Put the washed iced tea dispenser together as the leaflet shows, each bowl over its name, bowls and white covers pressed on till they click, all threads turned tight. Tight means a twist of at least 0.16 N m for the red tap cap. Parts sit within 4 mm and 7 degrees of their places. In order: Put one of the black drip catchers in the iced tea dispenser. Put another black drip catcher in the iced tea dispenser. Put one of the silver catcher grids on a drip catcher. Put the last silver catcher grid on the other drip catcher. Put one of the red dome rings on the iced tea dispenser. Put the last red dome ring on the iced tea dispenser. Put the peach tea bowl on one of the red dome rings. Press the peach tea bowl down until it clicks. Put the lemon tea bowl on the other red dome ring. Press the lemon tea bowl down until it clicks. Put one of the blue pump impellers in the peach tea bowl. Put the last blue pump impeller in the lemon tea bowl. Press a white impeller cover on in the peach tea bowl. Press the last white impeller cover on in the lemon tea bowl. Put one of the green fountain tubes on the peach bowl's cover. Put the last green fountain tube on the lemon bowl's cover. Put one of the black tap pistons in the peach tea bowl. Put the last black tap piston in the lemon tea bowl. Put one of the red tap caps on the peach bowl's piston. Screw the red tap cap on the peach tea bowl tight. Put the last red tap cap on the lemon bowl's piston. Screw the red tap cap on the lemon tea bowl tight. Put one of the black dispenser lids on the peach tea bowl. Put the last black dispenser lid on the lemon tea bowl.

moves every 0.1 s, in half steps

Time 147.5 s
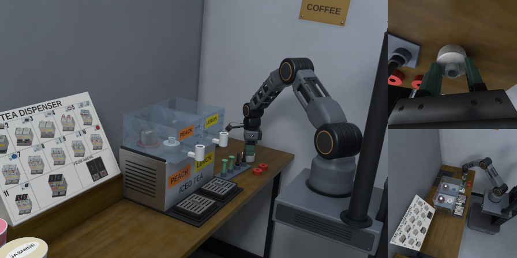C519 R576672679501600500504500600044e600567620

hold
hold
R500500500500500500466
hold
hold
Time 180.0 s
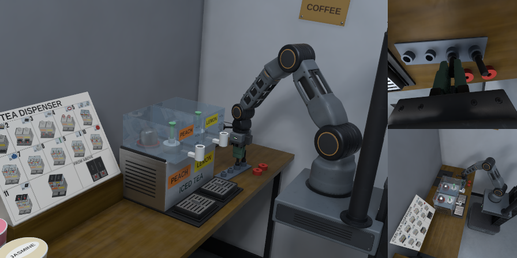C519 R560665648500600500553500584010e594552602

R500480500
R500456500
R499424493
R497400484
R495386465
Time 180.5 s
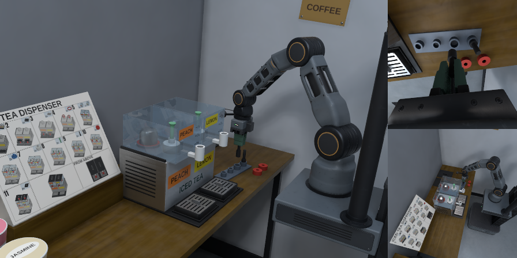C519 R559650646499600501554500584010e599545595

R493390445
R490404422
R487418407
R485432392
R485444385
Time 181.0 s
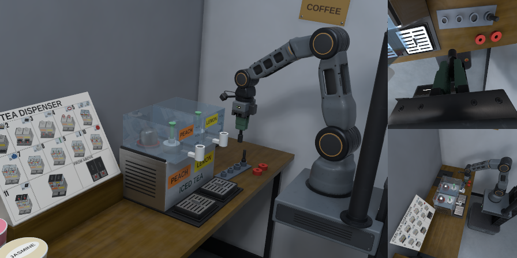C519 R556624622499600501554499584010e611535575

R483452381
R482454379
R481454380
R476454382
R467454386
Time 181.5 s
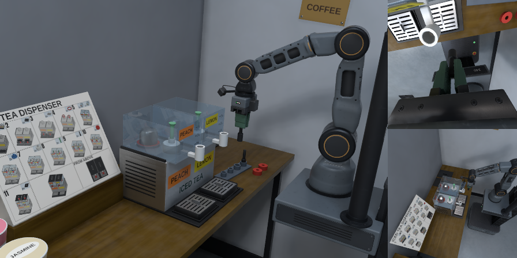C519 R551612591500600501554499584010e623532562

R454452390
R436452399
R420454411
R404460426
R393464441
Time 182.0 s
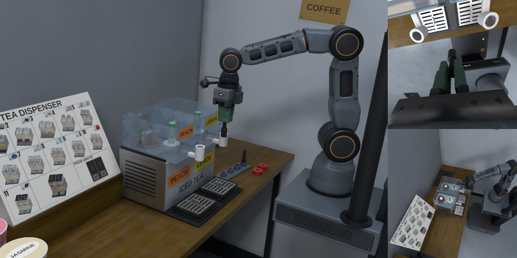C519 R535601570500600501554499584010e616532561

R395478452
R405494462
R434514474
R463526487
R485520494
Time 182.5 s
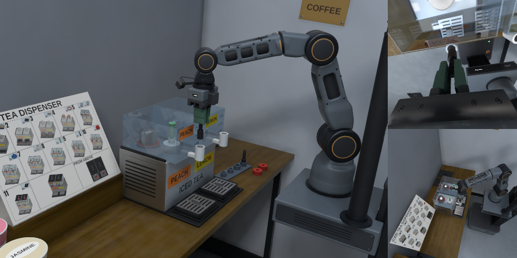C519 R514601561500600500554500584010e598537560

hold
hold
hold
R505516496
R508530494
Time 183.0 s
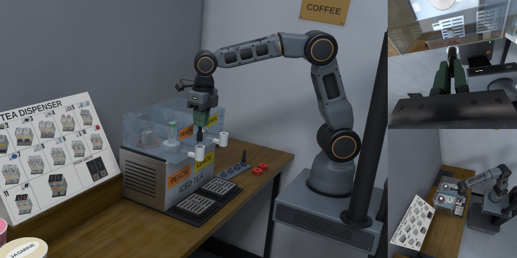C519 R515603560500600500554500584010e597537560

R506530495
R504524499499500498500
R501524502
R500530500
R500538500
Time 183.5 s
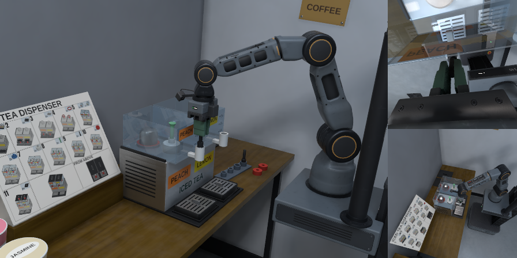C519 R515611560500600500554500584010e596538560

R500542500
R500534500
R500522500
R500512500
hold
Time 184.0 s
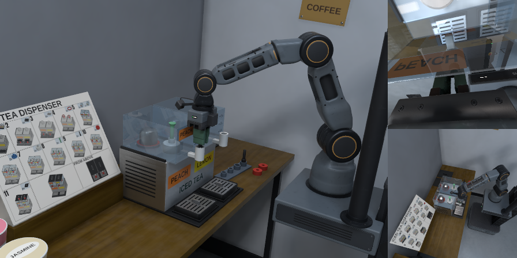C519 R515617560500600500553500584010e594538560

hold
R500504500500500500511
hold
hold
hold
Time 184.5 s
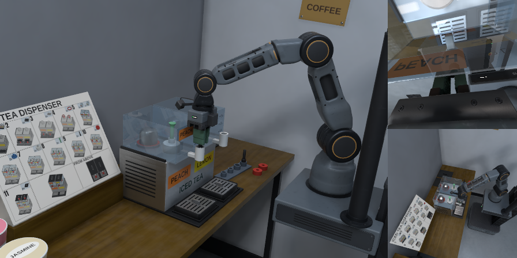C519 R515617560500600500553500584016e594538560

hold
hold
R500488500
R500470500
R505456506
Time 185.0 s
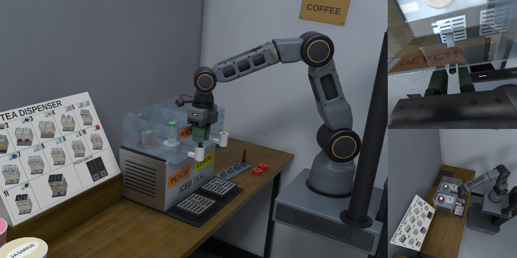C519 R515614560500600500553500585021e595538560

R514450514
R531460531500500500510
R555480553
R574502573
R584518581
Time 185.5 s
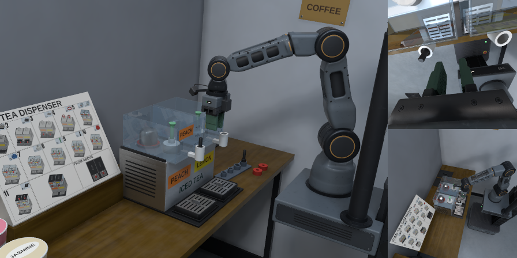C519 R528608573500600499553501585030e607534562

R588528583
R588532583
R589534584
R589536584
R588536586
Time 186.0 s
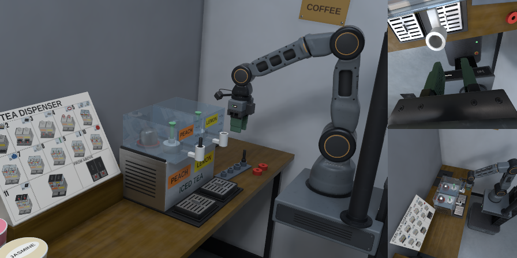C519 R551617594500600499553501584031e620532563

R585534588
R578536593
R568536600
R556536607
R540536616
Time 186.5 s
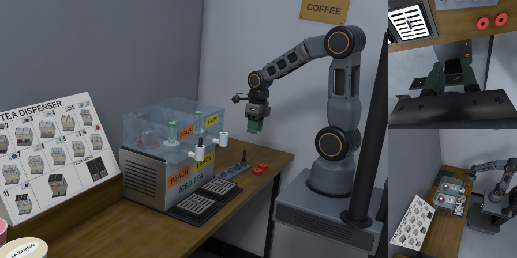C519 R569626620500600499554501584031e620532567

R522536620
R503536622
R490542618
R484556612
R486574592
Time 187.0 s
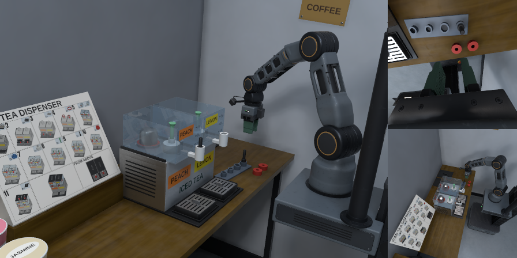C519 R569638650500600499553501584031e607540589

R490588566
R494582539503500500500
R495566519
R498540507
R498518501
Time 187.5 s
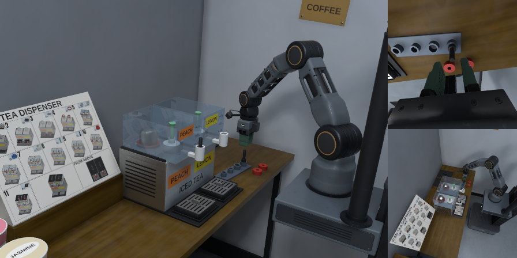C519 R568654657500600500553500585031e600549603

hold
hold
R499514498
R499530498
R500540500
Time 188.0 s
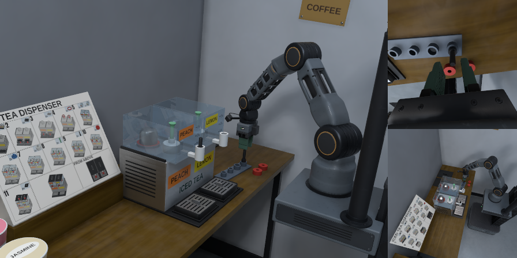C519 R567658657500600500553500585031e599551604

R500540500
R500532500
R500524500
R500512500
hold
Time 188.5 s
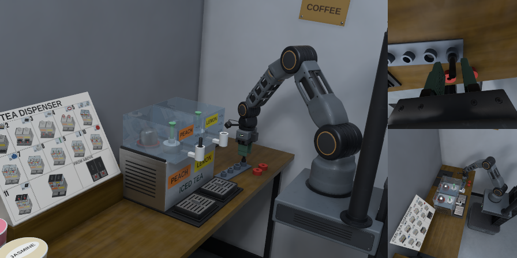C519 R567665657500600500553500585031e597554607

hold
R500500500500500500468
R500500500
hold
hold
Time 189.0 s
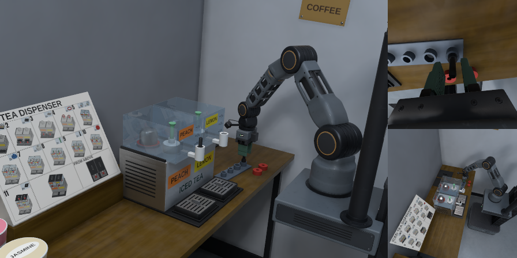C519 R567665657500600500553500585027e597554607

hold
hold
hold
hold
hold
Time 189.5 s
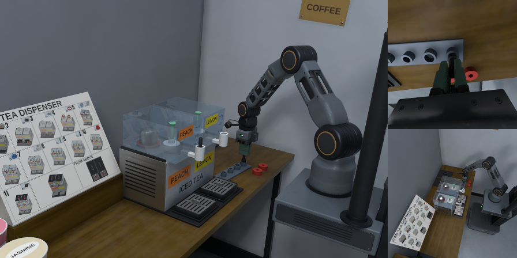C519 R567665657500600500553500585010e597554607

hold
R500480500
R500456500
R499424496
R499402490
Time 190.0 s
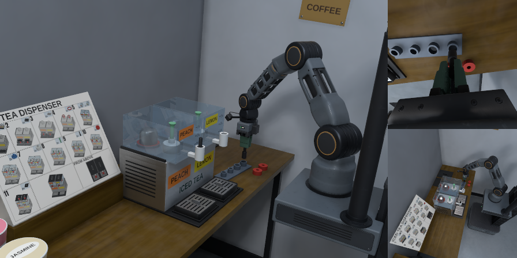C519 R567653657500600500553500585010e600550603

R499388474
R498386457
R494396434
R493408417
R490422401
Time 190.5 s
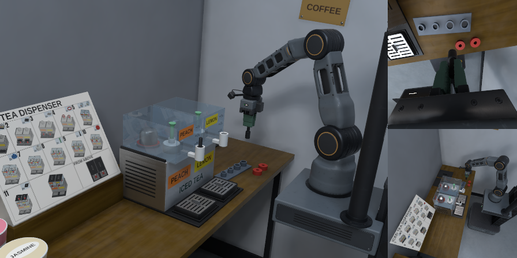C519 R566626641500600501554499584010e609537584

R485432395
R474438394
R464438397
R450438403
R437440409
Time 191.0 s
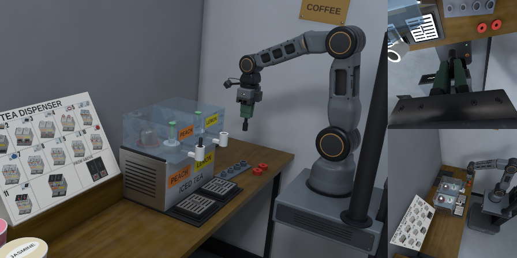C519 R557609614500600501554499584010e620532566

R423442418
R417446426
R421460433
R430476441
R451500460
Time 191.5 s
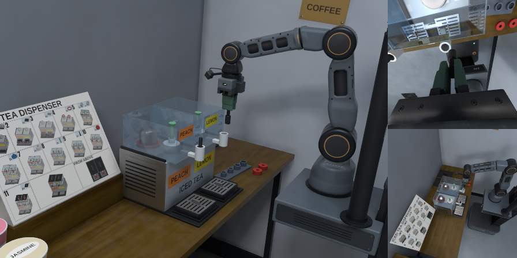C519 R539599597500600500553499585010e615533565

R471518478
R487518490
hold
hold
hold
